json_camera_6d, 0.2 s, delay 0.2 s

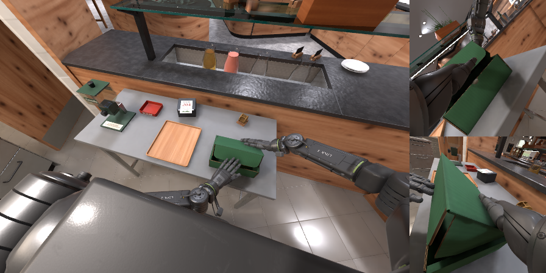R 234 90 686, -40 71 58, -55 -69 47, 25, tips 47 87 62, 23 121 81, 4 129 85, -15 122 82, -33 103 71. L 106 187 632, 34 17 93, -60 80 8, 24, tips 47 -87 63, 22 -118 85, 4 -129 85, -15 -124 79, -34 -103 72. Base. Head 17 56. Camera 1502, 0 -56 -83
{"right": {"position": [0.234, 0.090, 0.686], "rotation": [-0.734, 0.131, -0.666, -0.550, -0.690, 0.471], "gripper": 0.025, "thumb": [0.047, 0.087, 0.062], "index": [0.023, 0.121, 0.081], "middle": [0.004, 0.129, 0.085], "ring": [-0.015, 0.122, 0.082], "little": [-0.033, 0.103, 0.071]}, "left": {"position": [0.106, 0.187, 0.632], "rotation": [0.724, 0.582, -0.370, -0.600, 0.796, 0.076], "gripper": 0.024, "thumb": [0.047, -0.087, 0.063], "index": [0.022, -0.118, 0.085], "middle": [0.004, -0.129, 0.085], "ring": [-0.015, -0.124, 0.079], "little": [-0.034, -0.103, 0.072]}, "base": [0.000, 0.000, 0.000], "head": [0.305, 0.974]}

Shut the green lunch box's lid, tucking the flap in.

{"right": {"position": [0.235, 0.095, 0.695], "rotation": [-0.747, 0.239, -0.621, -0.558, -0.734, 0.388], "gripper": 0.025, "thumb": [0.047, 0.087, 0.063], "index": [0.023, 0.121, 0.081], "middle": [0.004, 0.129, 0.085], "ring": [-0.015, 0.122, 0.082], "little": [-0.033, 0.103, 0.072]}, "left": {"position": [0.107, 0.194, 0.648], "rotation": [0.724, 0.572, -0.385, -0.609, 0.792, 0.032], "gripper": 0.024, "thumb": [0.047, -0.087, 0.063], "index": [0.022, -0.121, 0.081], "middle": [0.004, -0.128, 0.087], "ring": [-0.015, -0.120, 0.083], "little": [-0.033, -0.102, 0.072]}, "base": [0.000, 0.000, 0.000], "head": [0.304, 0.974]}
